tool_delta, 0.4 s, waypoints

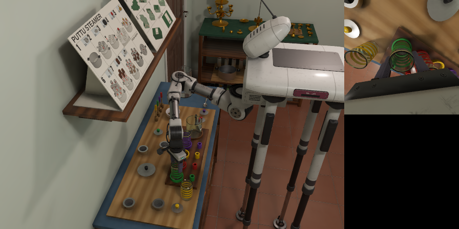R -4 1216 1169, 0 100 0, -53 0 85, 57. Base. Camera 2113, -1 60 80, 100 2 0

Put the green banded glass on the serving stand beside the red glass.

R499500500500500500524 B500500500
